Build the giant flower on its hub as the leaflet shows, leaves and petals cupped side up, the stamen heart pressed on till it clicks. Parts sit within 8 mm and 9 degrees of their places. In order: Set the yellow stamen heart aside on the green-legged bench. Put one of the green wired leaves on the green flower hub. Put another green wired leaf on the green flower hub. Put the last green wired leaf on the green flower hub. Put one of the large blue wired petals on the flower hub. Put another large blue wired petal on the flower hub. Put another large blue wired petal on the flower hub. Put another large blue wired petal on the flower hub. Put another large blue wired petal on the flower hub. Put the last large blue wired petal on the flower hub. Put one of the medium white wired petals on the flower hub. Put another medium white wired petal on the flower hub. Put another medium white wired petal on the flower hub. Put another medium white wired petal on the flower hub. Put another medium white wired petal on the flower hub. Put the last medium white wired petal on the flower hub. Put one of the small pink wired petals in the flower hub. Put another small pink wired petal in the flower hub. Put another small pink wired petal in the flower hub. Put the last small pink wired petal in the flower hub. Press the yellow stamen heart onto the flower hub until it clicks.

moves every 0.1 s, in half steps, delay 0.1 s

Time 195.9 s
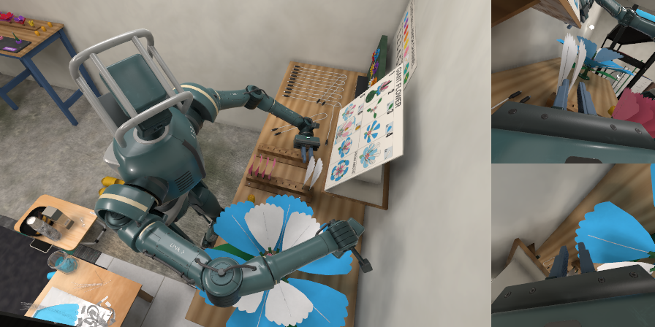C554 R579709326538588528433547442020e488658286 L565740423492501400402483508017e506699485

hold
L500500500
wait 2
L499498489
L498496476
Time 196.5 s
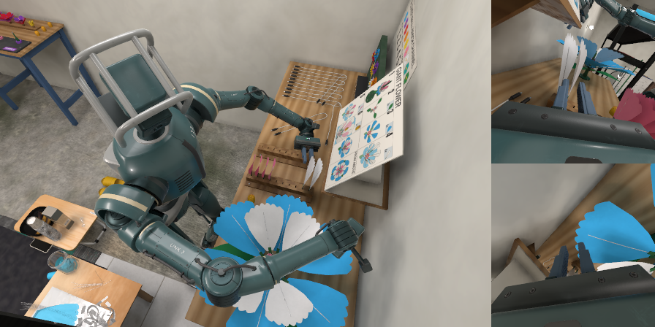C554 R579709326538588528433547442020e488658286 L565740422492501400402484508017e506699485

L498496470
L498500466
L499502469
L498500476502500501483
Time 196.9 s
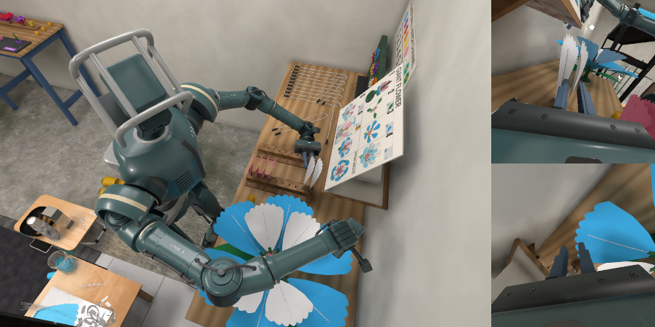C554 R579709326538588528433547442020e488658286 L564739415492501400402483508017e506699484

L500500487
L500500497
hold
L502498501500498500500
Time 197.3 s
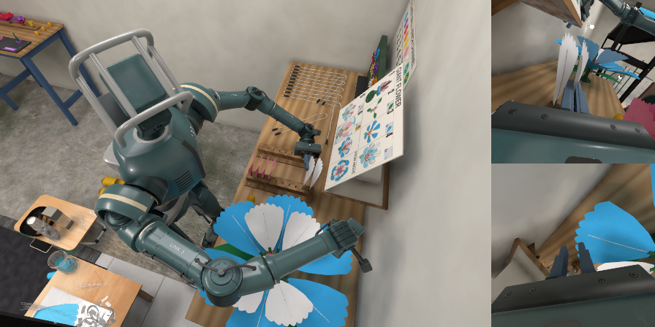C554 R579709326538588528433547442020e488658286 L564739413491501400402483508001e506699484

L502490501498498499500
L500480500
L499466502498498496500
R497498500 L496460502
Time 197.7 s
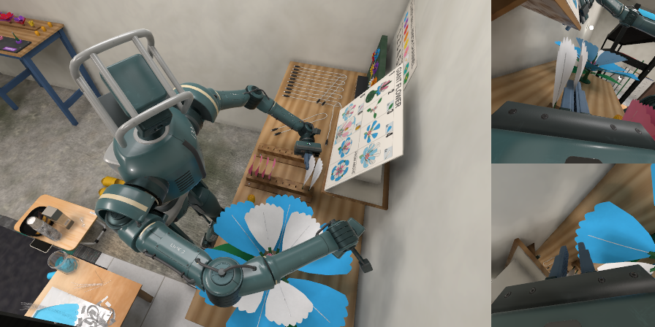C554 R579709326538588528433547442020e488658286 L564735414492501400401485508001e505697487

R492494507496494499500 L494458501
R485486516490488500500 L493452500498498499500
R468472531482476501500 L488438496502494501500e480458540
R452458546472466501500 L483426489504490508500e475446546
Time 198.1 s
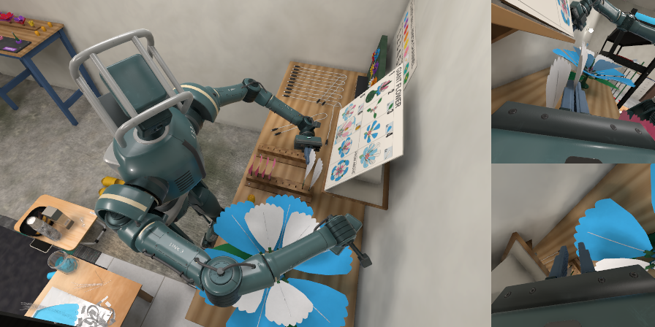C554 R575706330535590524439542432020e488654286 L562724413495501400401485505001e501691493

R435446561464456500500 L484412475503486515500
R426440570460450500500 L489402459503482520500
R431444573457450497500 L499398442501480521500
R440452578457454497500 L512400429497480523500
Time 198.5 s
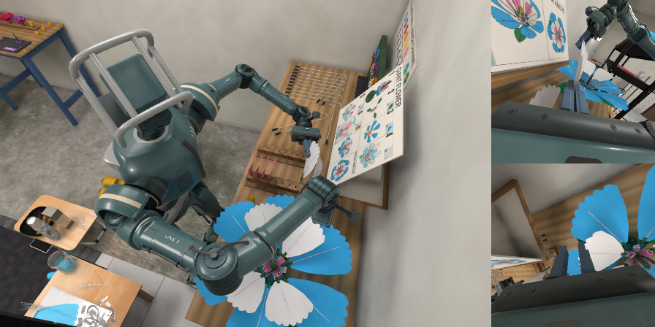C554 R561693345530595508469518407020e487641292 L560703404507504400405471492001e496680501

R456460587456458494500 L521402420491480521500
R471468591459460491500 L524406420485480519500
R486480580467468490500 L522416429481480515500
R502490562476476492500 L519428442480482513500
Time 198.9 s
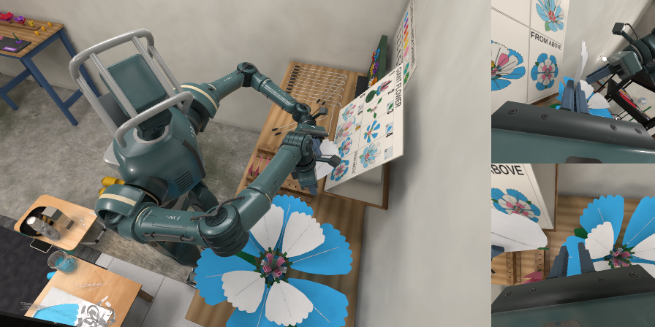C554 R554686364536592488498488401020e490632310 L564682388522496403412456481001e502679497

R509504537486486495500 L515450458484488508500
R509512517492494497500 L508470476489492504500
R505510506 L504488488
hold
